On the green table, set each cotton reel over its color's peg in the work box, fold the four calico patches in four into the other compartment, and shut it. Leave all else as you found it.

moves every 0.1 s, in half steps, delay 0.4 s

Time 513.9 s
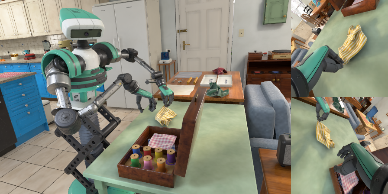C519 R490605509500600500591500540035t515521624i521572625m504572625r487572621l472574610e409586447 L524628578500600500444500583000t514461625i522450626m504451626r487453622l472451609e467548663

hold
R497498497 L499486494500496500500
R494496491500498500500 L499470486500490500500
R489494486500498502500 L501454477500486500500
R486494483 L500444473500484500500
R486496481498498502500 L502438471500482500500
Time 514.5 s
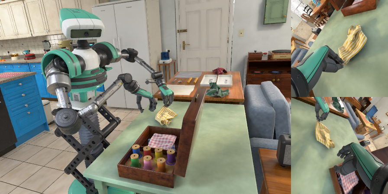C519 R491605509500600500592500540035t515521624i521572625m504572625r487572621l472574610e409586447 L524628578500600500444500583000t514461625i522450626m504451626r487453622l472451609e467548663

R488494480 L502436471500480500500
R488494482 L502436471500480500500
R488494482 L500438471500480500500
R488494480500498502500 L500438469500480500500
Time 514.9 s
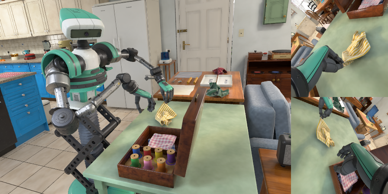C519 R488604506499600500591501541035t515521624i521572625m504572625r487572621l472574610e407585445 L524618573500600500436500577000t514461625i522450626m504451626r487453622l472451609e467547663

R486496481 L498438470500478500500e525494482
R488496480498498502500 L496440470500476500500e528496478
R488494482 L496442472500474500500
R488494482 L494446473500472500500
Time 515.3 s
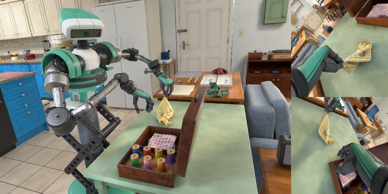C519 R486603502498600499591502541035t515521624i521572625m504572625r487572621l472574610e404583442 L525605567500600499425500566000t514461625i522450626m504451626r487453622l472451609e470547661

R486494483500498502500 L494448473500472500500
R486494481 L492452473500472500500
R488496480498498502500 L493456475502474500500
R488496480 L493458477502474500500
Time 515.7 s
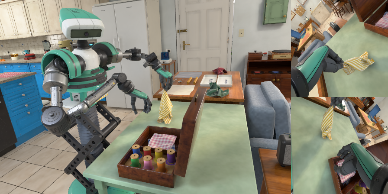C519 R483602498497600499590503543035t515521624i521572625m504572625r487572621l472574610e400581440 L524593561500600499414500552000t514461625i522450626m504451626r487453622l472451609e475547657

R488496480 L493456477500472500500
R488496480500498500500 L491456477500472502500
R488496480 L491458475500474502500
R488496480500498502500 L491462475500474500500
